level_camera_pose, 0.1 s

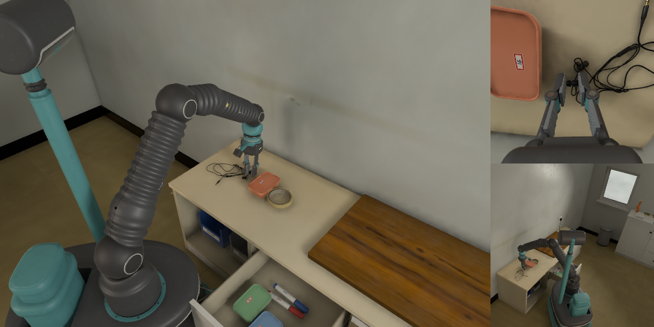R -16 848 1053, -7 99 -12, -86 0 51, 18. Camera 1282, -3 61 79, 100 4 0
R496712513493599488414500551018

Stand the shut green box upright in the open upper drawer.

R498712516498600496414500551000
